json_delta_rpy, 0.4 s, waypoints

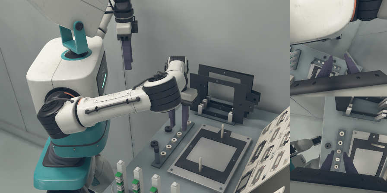R 402 16 46, 0 0 -100, 87 -50 0, 38. L 225 120 269, 0 0 -100, 0 100 0, 48. Base. Camera 348 -1000 828, -5 84 -53, 100 2 -6

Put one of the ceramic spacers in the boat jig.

{"right": {"position": {"x": 0.7, "y": -0.5, "z": -36.0}, "rotation": {"roll": -0.1, "pitch": 0.1, "yaw": -0.5}}, "left": {"position": {"x": -0.1, "y": 0.0, "z": 0.0}}, "base": {"forward": -0.1, "left": 0.0, "turn_left": 0.0}}
